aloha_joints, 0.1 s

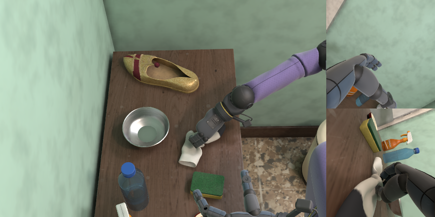R joints 1 72 -10 116 58 -25 -30, 500 -382 22, 53 -17 -83, 56 80 20, 1, tips 18 37 102, 26 53 105, 7 53 105. L joints 93 13 -54 132 23 -97 149, 457 -36 438, 43 -90 -11, -90 -44 5, 83, tips 17 11 104, 26 -92 107, 7 -92 107. Torso joints 264. Camera 515 298 1228, 6 -55 -83, -100 -2 -6
[1.618, 0.235, -0.944, 2.300, 0.398, -1.691, 2.608, 1.00, 0.017, 0.011, 0.104, 0.026, -0.092, 0.107, 0.007, -0.092, 0.107, 0.012, 1.260, -0.168, 2.029, 1.014, -0.432, -0.515, 0.01, 0.018, 0.037, 0.102, 0.026, 0.053, 0.105, 0.007, 0.053, 0.105, 0.264]

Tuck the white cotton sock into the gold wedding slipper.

[1.618, 0.235, -0.944, 2.298, 0.398, -1.691, 2.608, 1.00, 0.017, 0.011, 0.104, 0.026, -0.092, 0.107, 0.007, -0.092, 0.107, 0.013, 1.260, -0.172, 2.025, 1.017, -0.431, -0.520, 0.00, 0.020, 0.059, 0.091, 0.026, 0.031, 0.094, 0.007, 0.041, 0.101, 0.264]
